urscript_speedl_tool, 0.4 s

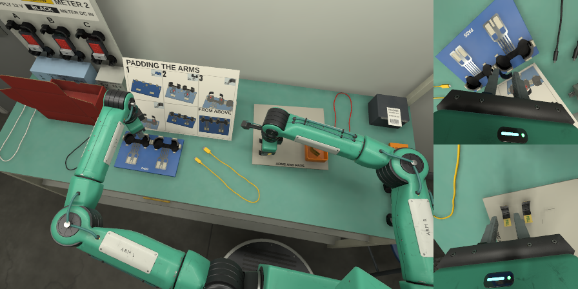R 174 935 383, -1 100 -1, 11 1 99, 34. L -308 896 437, 0 100 -1, -58 1 82, 28. Base. Camera 996, -1 92 39, 100 1 0

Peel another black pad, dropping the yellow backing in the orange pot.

speedl(in_tool([0.000, 0.000, 0.000, 0.00, 0.00, 0.00]), a=5) # right
rq_move(177) # right
speedl(in_tool([0.002, -0.001, 0.011, 0.00, 0.00, 0.00]), a=5) # left
rq_move(193) # left
set_base([0.000, 0.000, 0.000])
